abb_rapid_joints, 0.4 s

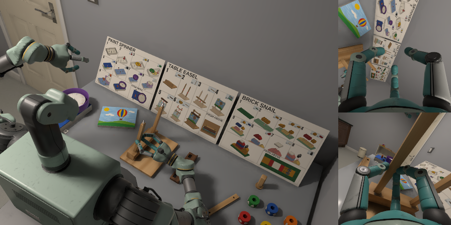R joints 29 23 -48 76 -52 66 144, 467 34 160, 3 98 21, 100 -4 1, 13, tips 0 -22 146, 6 9 142, -6 9 142. L joints 65 76 -34 130 -137 90 63, 502 357 444, 81 -13 -57, 49 69 53, 51, tips 0 34 146, 29 -17 147, -29 -17 146. Torso joints 440. Camera -224 -400 1129, 65 29 -70, 46 -88 7
T_ROB_R: MoveAbsJ [28.7,23.3,-47.8,76.5,-51.9,65.7,144.3], vmax, fine, tool0;
T_ROB_R: g_MoveTo 12.8;
T_ROB_R: Set_thumb [0.0,-21.5,146.4];
T_ROB_R: Set_index [6.3,8.9,142.0];
T_ROB_R: Set_middle [-6.1,8.9,142.0];
T_ROB_L: MoveAbsJ [64.6,76.4,-33.5,129.8,-137.0,90.2,63.3], vmax, fine, tool0;
T_ROB_L: g_MoveTo 51.0;
T_ROB_L: Set_thumb [0.0,33.6,146.3];
T_ROB_L: Set_index [28.9,-16.9,146.5];
T_ROB_L: Set_middle [-29.0,-16.8,146.3];
Set_torso [439.6];

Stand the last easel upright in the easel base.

T_ROB_R: MoveAbsJ [28.6,22.1,-48.2,73.7,-52.0,67.3,141.8], vmax, fine, tool0;
T_ROB_R: g_MoveTo 0.0;
T_ROB_R: Set_thumb [0.0,-4.2,137.6];
T_ROB_R: Set_index [-2.2,-1.8,135.3];
T_ROB_R: Set_middle [2.4,-1.8,135.2];
T_ROB_L: g_MoveTo 51.1;
T_ROB_L: Set_thumb [0.0,33.7,146.2];
T_ROB_L: Set_index [29.1,-16.8,146.0];
T_ROB_L: Set_middle [-29.2,-16.8,146.3];
